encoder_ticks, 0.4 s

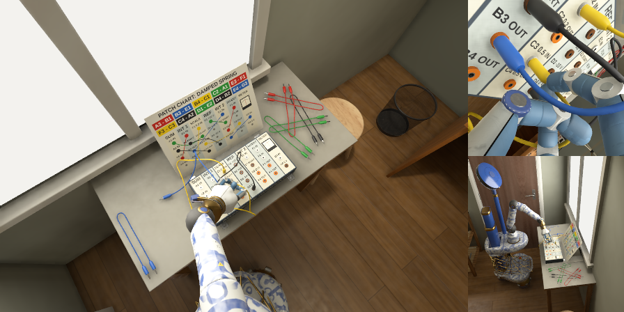R joints 20 9 5 122 -60 38 98, 462 -247 86, 25 -61 -75, 28 -70 66, 15, tips 0 29 101, 5 6 142, -6 6 142. Torso joints 330. Base. Camera 264 -94 995, 30 -22 -93, -58 -82 1
2277,2145,2106,3441,1360,2481,3168,15,0,29,101,5,6,142,-6,6,142,330,0,0,2048

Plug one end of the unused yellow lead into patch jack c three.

2279,2161,2103,3442,1355,2472,3176,19,0,28,102,18,14,143,-19,13,143,328,0,0,2048
